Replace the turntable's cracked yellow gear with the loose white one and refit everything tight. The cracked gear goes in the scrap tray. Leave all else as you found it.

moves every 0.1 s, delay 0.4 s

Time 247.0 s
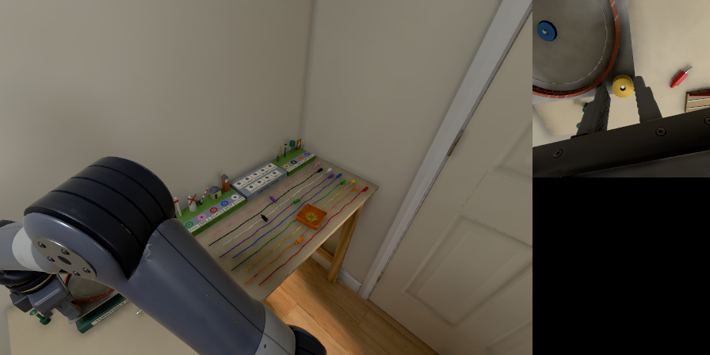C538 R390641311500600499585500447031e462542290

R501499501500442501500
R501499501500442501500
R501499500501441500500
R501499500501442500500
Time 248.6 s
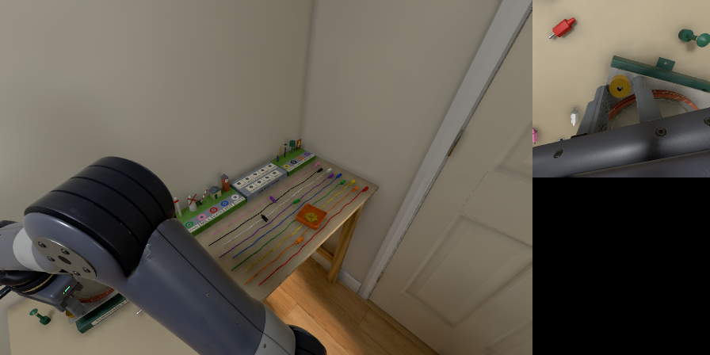C538 R391641311500600499401500513031e462542290

R501499500500504500500
R501499500499525500500
R501499500499547500500
R501499500500557500500
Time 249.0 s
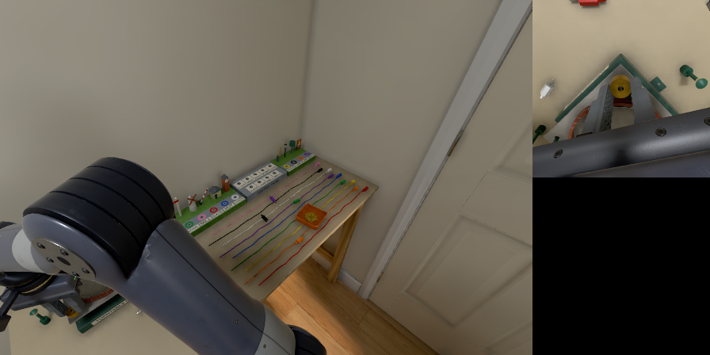C538 R391642311500600500404500472023e462542290

R500499500500559500500
R500499500500558500500
R500499500500559500500
R499499500499559500500
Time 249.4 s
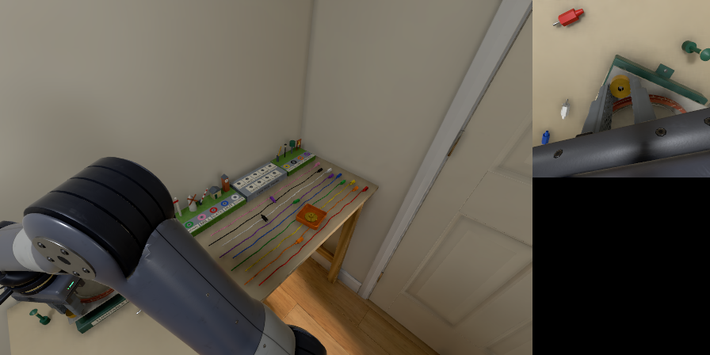C538 R391642311500600500402501519023e461542290

R499499500499558501500
R499499500500559501500
R498499501500559500500
R498498501500558500500
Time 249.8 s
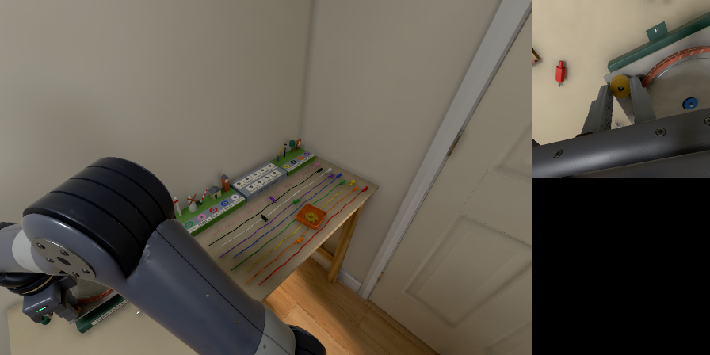C538 R391642311501600500453500588023e461542290

R498498501500559501500
R498498501500559502500
R499498502500559501500
R499498502500558501500
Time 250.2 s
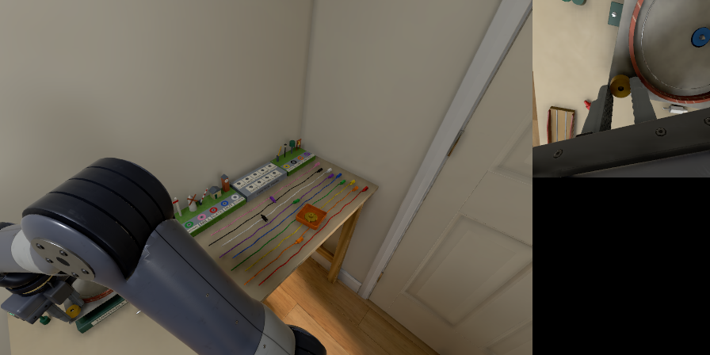C538 R391642311502600500539500592023e461542290

R499498502501559501500
R499498502501558500500
R499498502500559500500
R499498501500559500500
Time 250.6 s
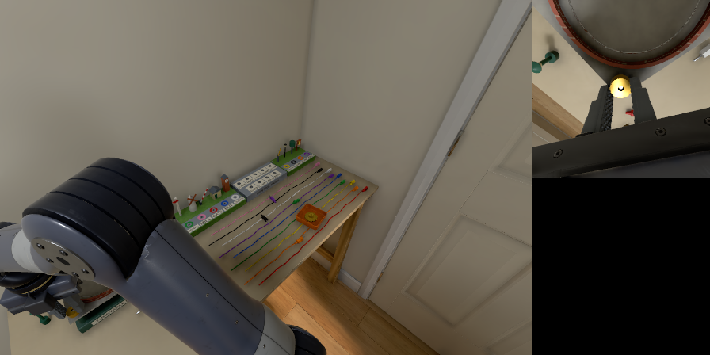C538 R391642311501600499596499527023e461542290

R500498501500558500500
R500498501500560501500
R500498501500557501500
R500499501500535500500
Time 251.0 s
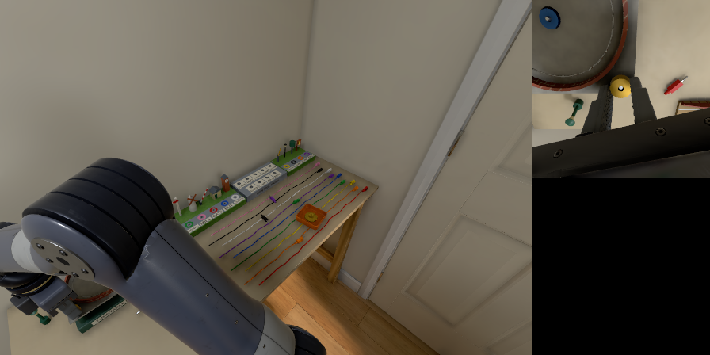C538 R391642311501600499582499442024e461542290

R501499501500513500500
hold
hold
R501499500500500500510
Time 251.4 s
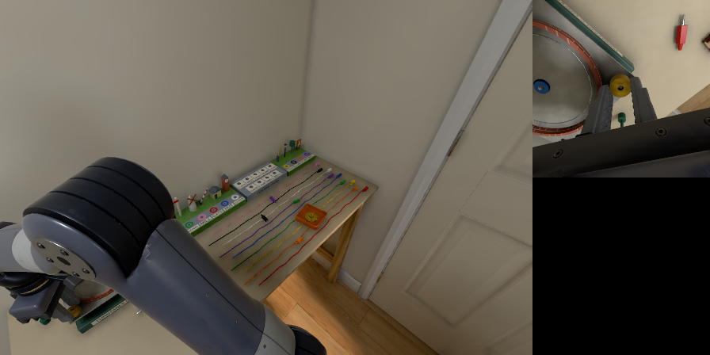C538 R390642311500600499514499401024e462542290

R501499500500500500508
hold
hold
R501498500
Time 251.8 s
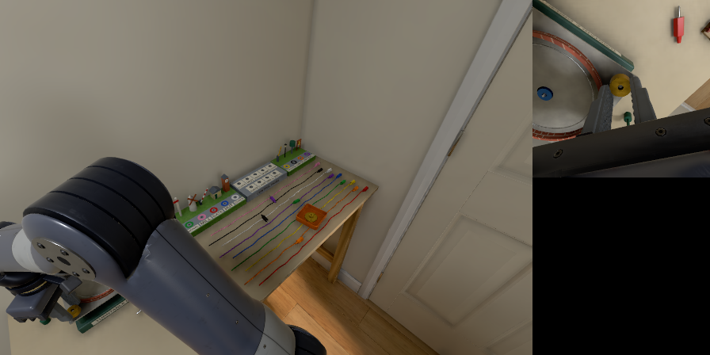C538 R390642311500600500509500400025e462542290

R502489500500499500500
R502480498500496500529
R505484488500483500500
R508494477500469500500
R510501470501460500500
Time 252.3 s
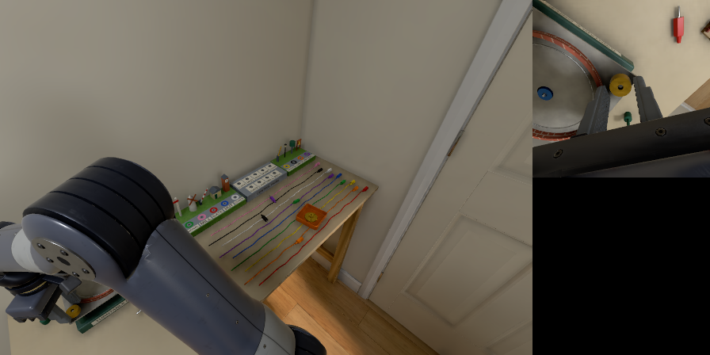C538 R390641311500600500509500400031e462542290

R511505468501458500500
R511508467500456500500
R511509467499456500500
R511509467499456500500
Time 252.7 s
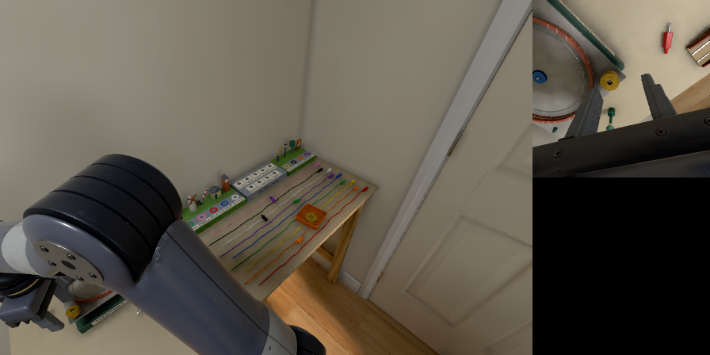C538 R392636305500600499535499406054e465539287

R511510467500456500500
R511510468500456501500
R511510469500457501500
R511510468500456500500
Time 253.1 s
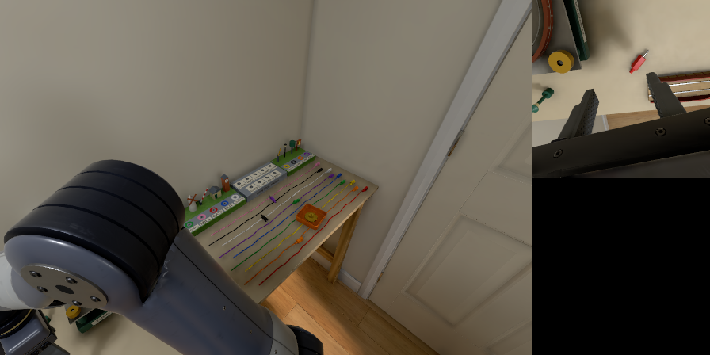C538 R396639291500600500585500447060e468537282

R510511469500457500500
R510510473499461500500
R508508478499468500500
R505504487500482500500
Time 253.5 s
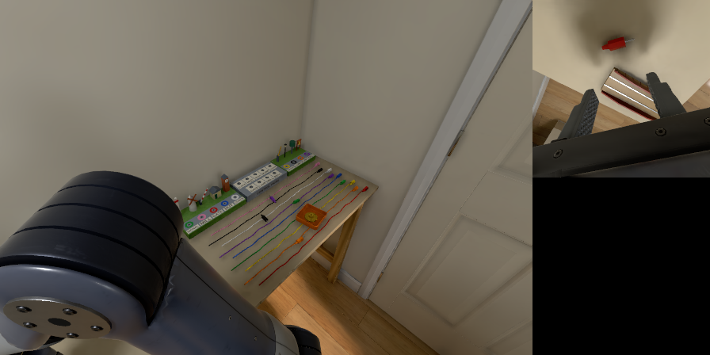C538 R400644277500600500599500512060e470537277

R502501496500495500500
hold
hold
R501499500500500500500
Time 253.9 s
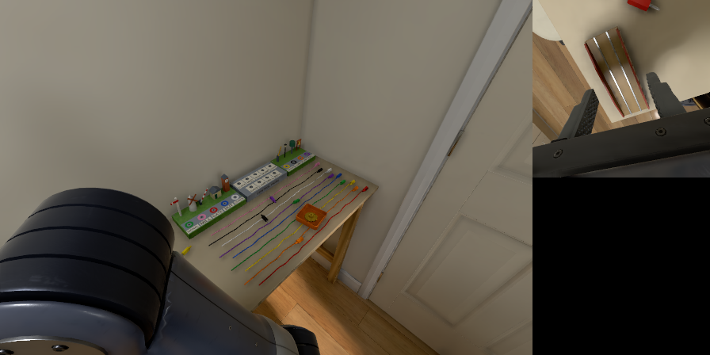C538 R404649265500600500576500565060e470537272

R501501500
R500510501
R500520502
R500523501
R501520501
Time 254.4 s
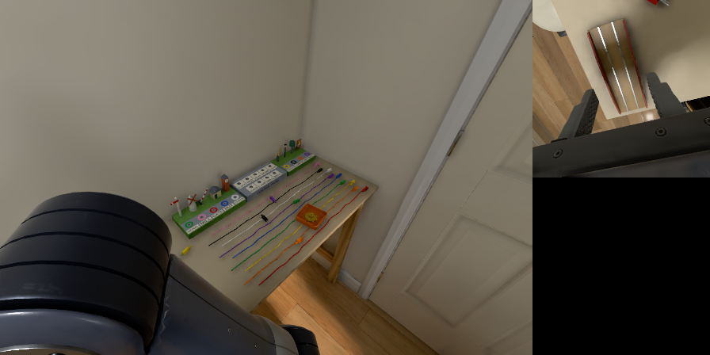C538 R405649263500600500573500569060e469537272

R501511500
R501503500
hold
R501500501500500500475
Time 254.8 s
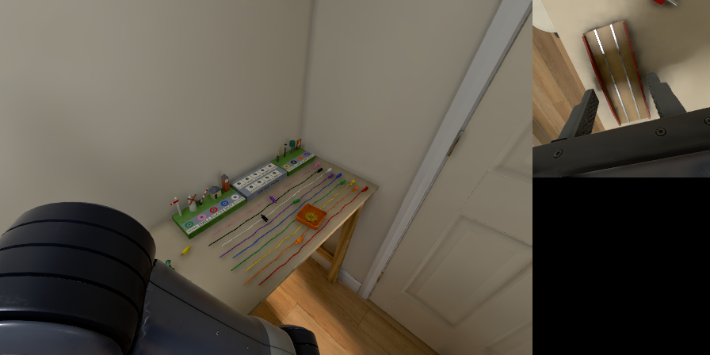C538 R404656264500600500572500569060e465539271

hold
hold
hold
hold
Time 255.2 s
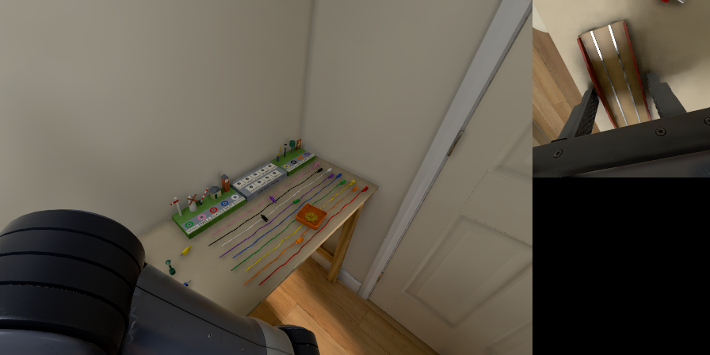C538 R404659264500600500573500569060e463540271

hold
hold
hold
R500499501
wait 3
R501484502500504500500
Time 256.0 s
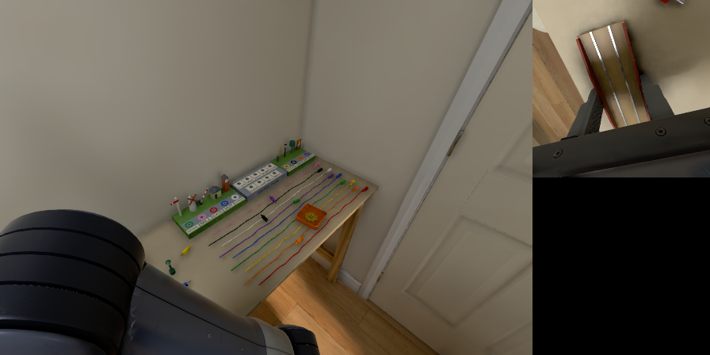C538 R404659264500600500573500569046e463540271

R500468506500510500500
R497462519500518500500
R494463533500526500500
R492470543500529500500
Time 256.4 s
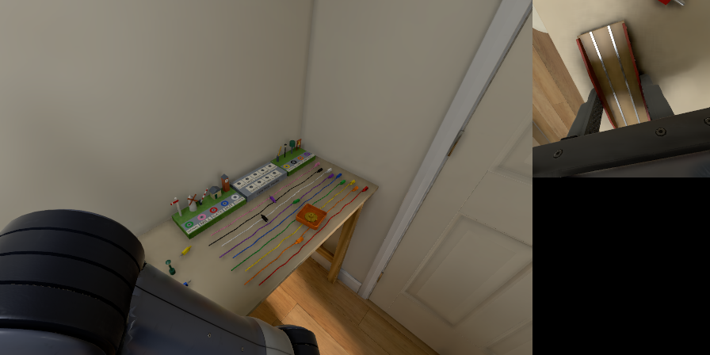C538 R404659264501600500573500568046e463540271

R492476549500530500500
R491482551500530500500
R491485552500529500500
R491489552501529500500
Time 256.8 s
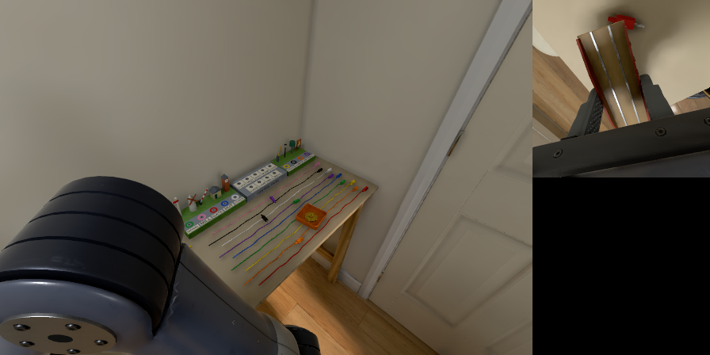C538 R402643274500600500591500542046e471536275

R490491553501529500500
R490495554500529500500
R491497553500529500500
R491501553501529500500
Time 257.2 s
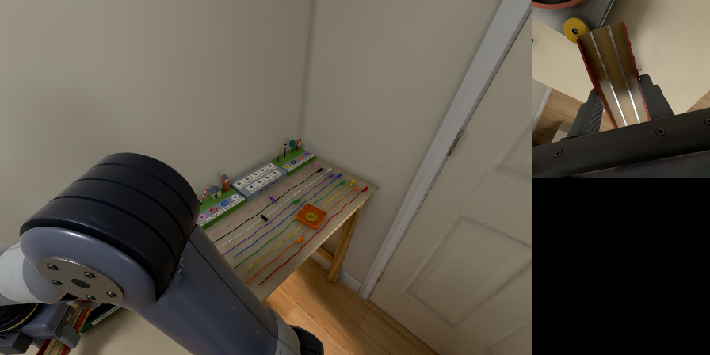C538 R398636296500600499600500498046e471536283

R491505551501529500500
R493511541500525500500
R496514527500519500500
R498510513501510501500
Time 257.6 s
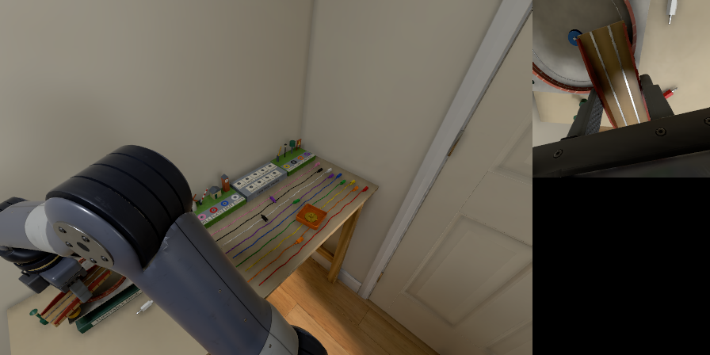C538 R394634320500600499589499455046e466539292

R500503504
hold
hold
hold
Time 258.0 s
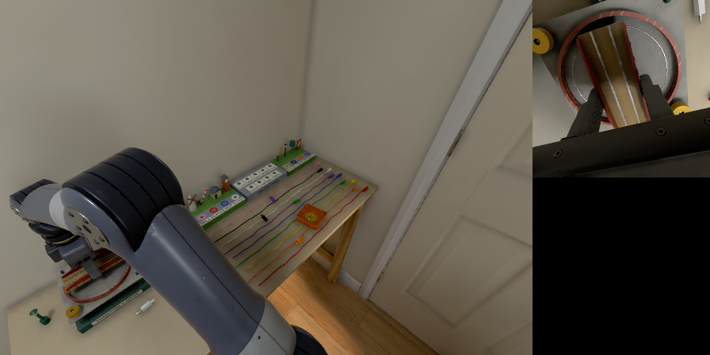C538 R391639335501600499569499427046e460546300

hold
hold
R501498499
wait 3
R502503500
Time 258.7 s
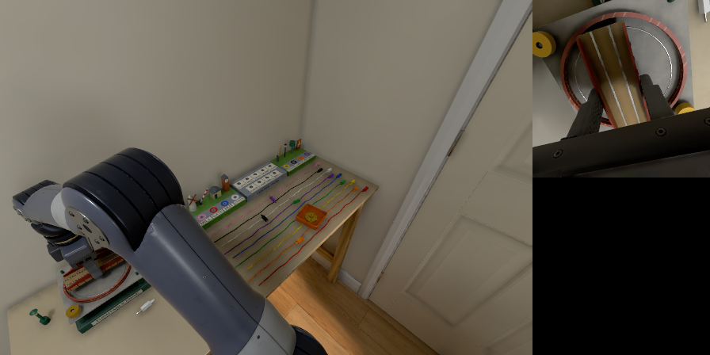C538 R391639336500600500568500427046e460546301

R502506499
R502506499
R501504500
R501504500
R501503500
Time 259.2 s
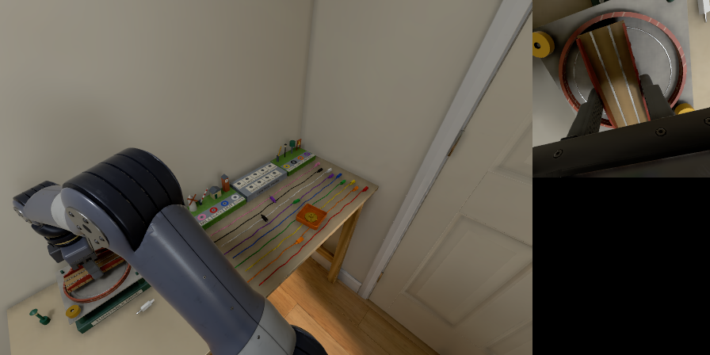C538 R391640336500600500568500427046e460546301

R501503500
R501504500
hold
hold
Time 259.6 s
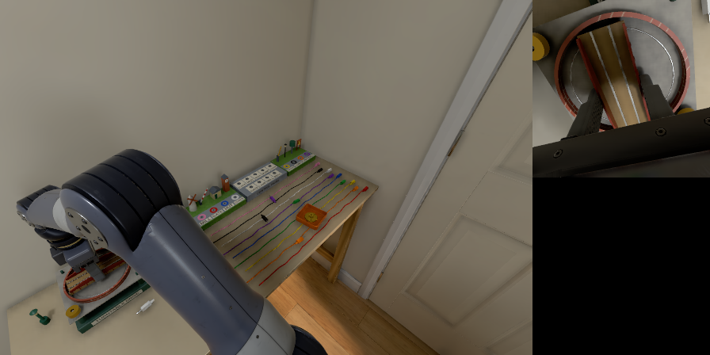C538 R391643335500600500568500427046e459546301

R501501500500500500514
hold
hold
hold
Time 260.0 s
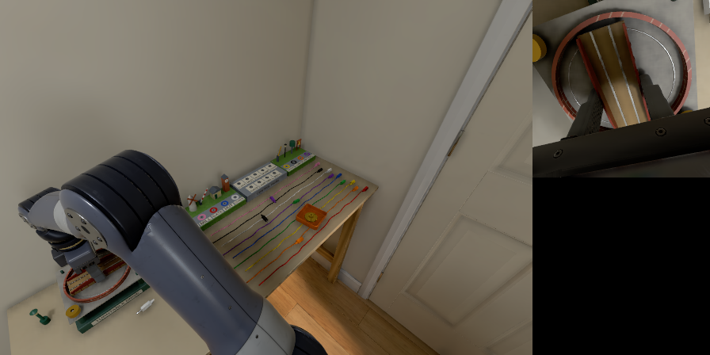C538 R391644335500600500568500427046e459547301

R501497500
R501486500
R500474499500498500474
R495470494502484499500
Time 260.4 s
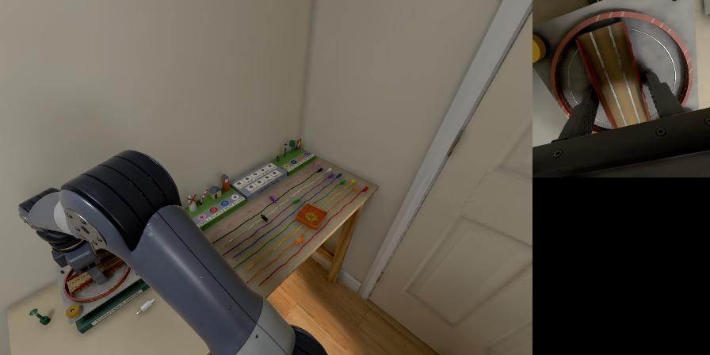C538 R391644335500600500568500427060e458547302

R488473489504468497500
R480484481506458497500
R474496476507454497500
R472504475508453499500
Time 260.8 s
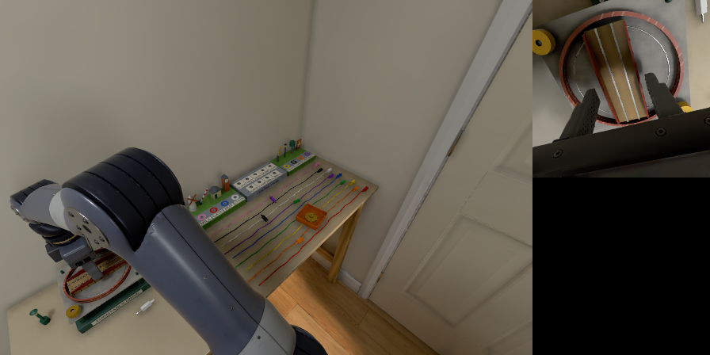C538 R391637335500600500571500430053e460546301

R471509475508453501500
R471512475507453502500
R472514476507453503500
R477516480506458504500
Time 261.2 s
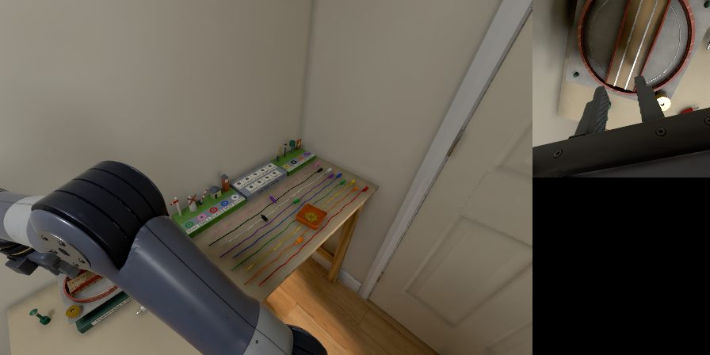C538 R381632326502599511599500488034e457546295

R482516484505465504500
R490510491503480502500
hold
hold
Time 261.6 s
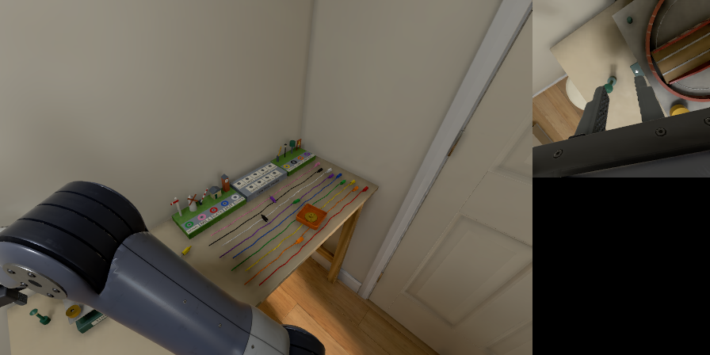C538 R368638316488598518583500556034e452549289

R502498501499500501500
hold
R501499500500500500500
hold
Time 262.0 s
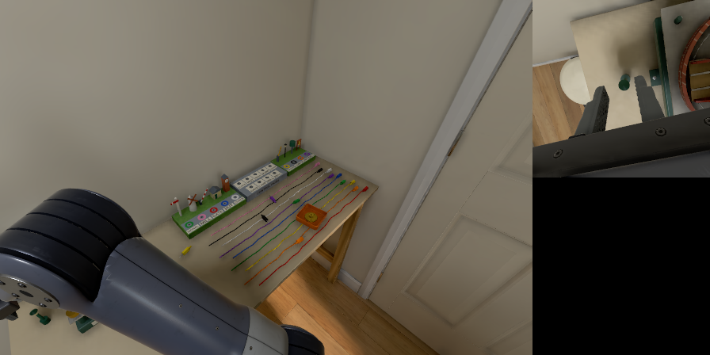C538 R364641313481597518567499574034e450550288

R501501500500500500492
R501510500
R501520501
R501529501
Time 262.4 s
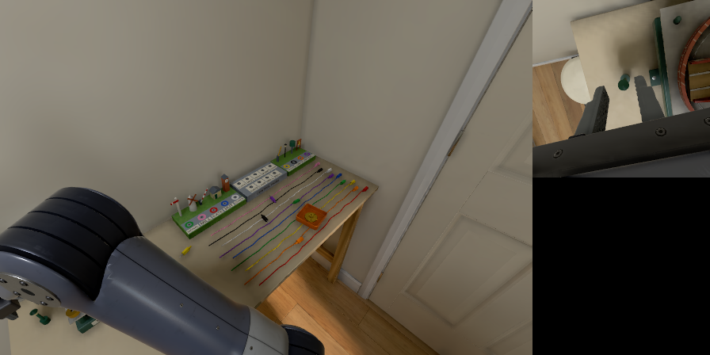C538 R364641313481597517567500575034e451550288

R501532500
R501527500
R501518500
R502509500
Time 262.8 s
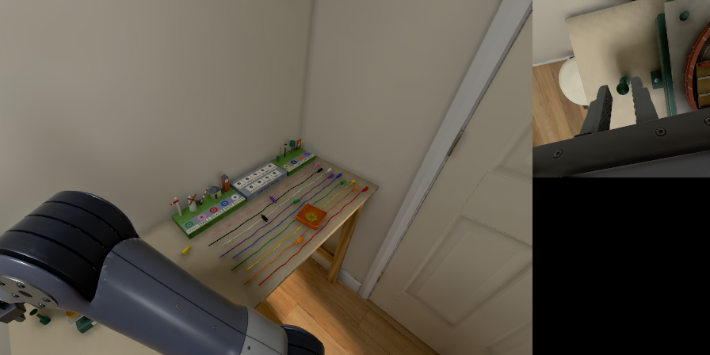C538 R364648313481597517567500575026e449551288

hold
hold
R500498500500500500474
hold
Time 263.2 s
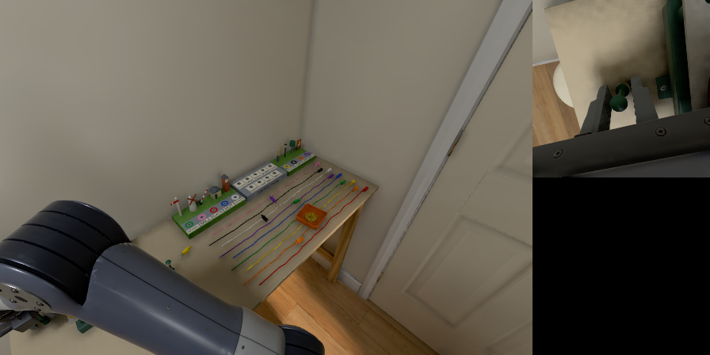C538 R364659313481597517567500575026e445555289

R501499500
hold
hold
hold
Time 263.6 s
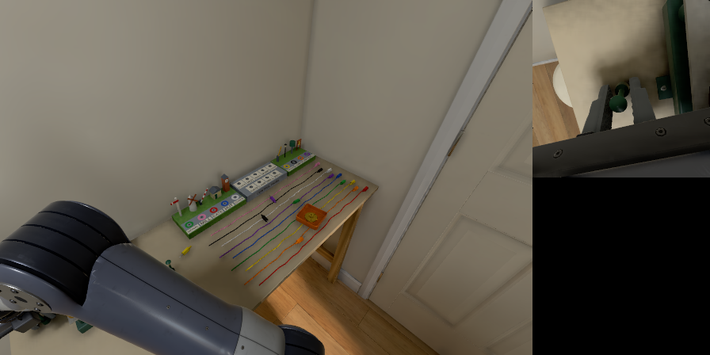C538 R364659313481597517567500575018e444556289

R501485500
R501470502
R502460512
R504458524
R505465536
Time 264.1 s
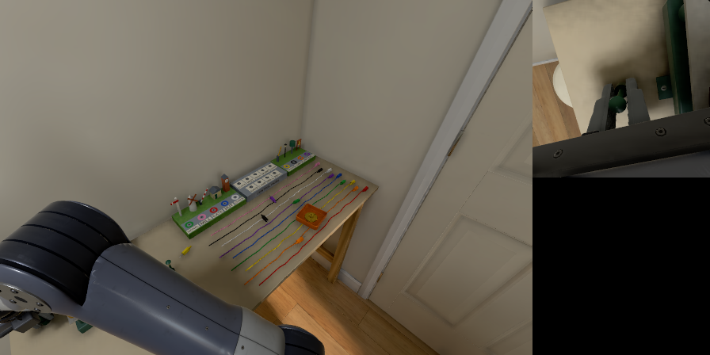C538 R364659313481597517567500575015e444555289

R505477544
R504492541
R504502531
R503504516
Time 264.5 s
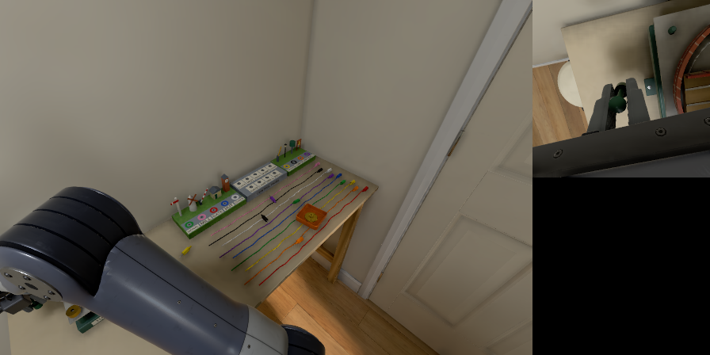C538 R364643318481597517567500575015e450550290

R501500505
R501499500
hold
hold
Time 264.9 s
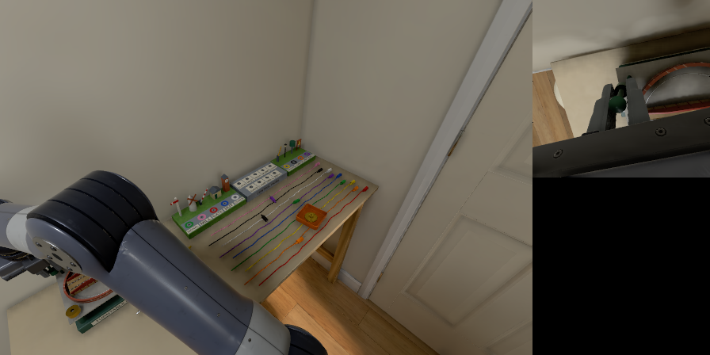C538 R366638335482597517567500575015e451551297

hold
R501502500
R501504501
R502504501
R502503501
R501505500
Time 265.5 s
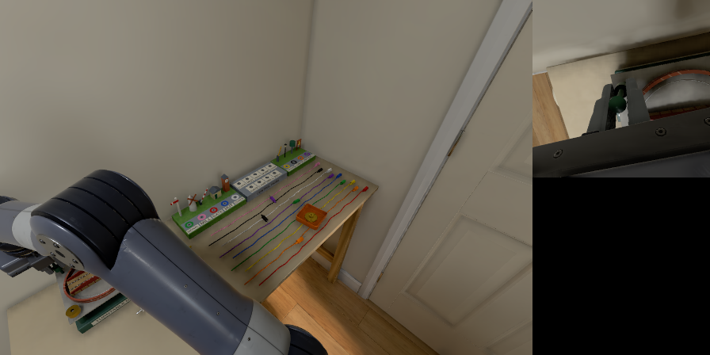C538 R366639336481597517567500575015e451552298

R501507500
R501508500
R501507500
R501509500
